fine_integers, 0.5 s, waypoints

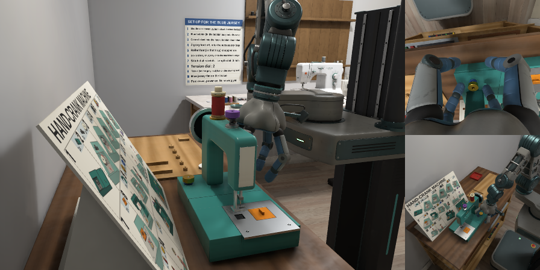R 371 197 68, 17 -2 -98, 78 62 13, 74, tips 0 -46 158, 48 0 158, 0 47 158, -39 0 158. Base. Camera 657 812 324, -26 -93 -26, -96 27 0
37103,19722,6827,13047,26743,902,7431,0,-4609,15784,4809,0,15781,0,4722,15762,-3852,0,15807,0,0,0

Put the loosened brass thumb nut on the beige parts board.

38386,19748,6584,13021,26731,887,4976,0,-3333,15683,3405,0,15682,0,3379,15661,-3046,0,15608,-10,0,5
